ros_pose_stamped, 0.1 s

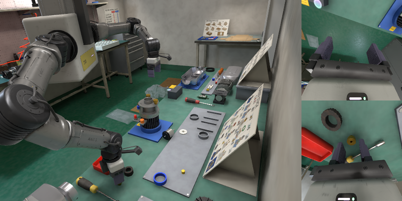R 237 -402 40, 0 0 -100, 51 -86 0, 39. L 400 250 232, 0 0 -100, -38 -92 0, 94. Base. Camera 430 -943 637, -5 89 -45, 100 2 -8
right_pose: {position: {x: 0.2369, y: -0.4015, z: 0.0404}, orientation: {x: -0.964, y: -0.265, z: -0.001, w: 0.001}}
right_gripper: {position: 0.0391}
left_pose: {position: {x: 0.4003, y: 0.2502, z: 0.2320}, orientation: {x: -0.981, y: 0.196, z: 0.002, w: 0.001}}
left_gripper: {position: 0.0940}
base: {forward: 0.0000, left: 0.0000, turn_left: 0.000}

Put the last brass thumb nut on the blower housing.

right_pose: {position: {x: 0.2369, y: -0.4015, z: 0.0224}, orientation: {x: -0.964, y: -0.265, z: -0.001, w: 0.001}}
left_pose: {position: {x: 0.4002, y: 0.2498, z: 0.2318}, orientation: {x: -0.981, y: 0.196, z: 0.001, w: 0.001}}
